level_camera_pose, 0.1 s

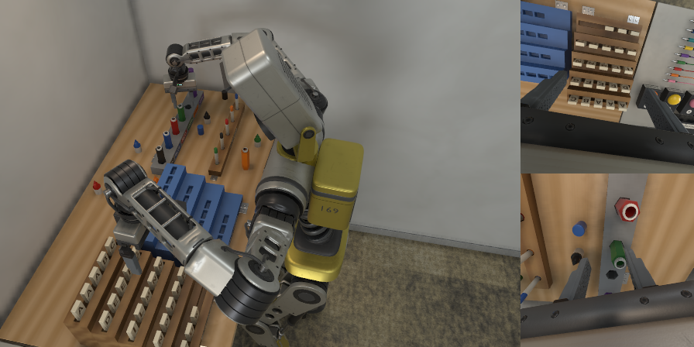R -282 1032 1274, -1 100 3, -99 0 -13, 50. L -238 798 513, 0 100 0, -26 0 -97, 110. Base. Camera 1159, 0 74 67, 100 0 0
R430758569499600503401500487050 L440699378500600500474500403110 B500500500

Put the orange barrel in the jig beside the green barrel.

R440758559502600507402500519050 L441699378
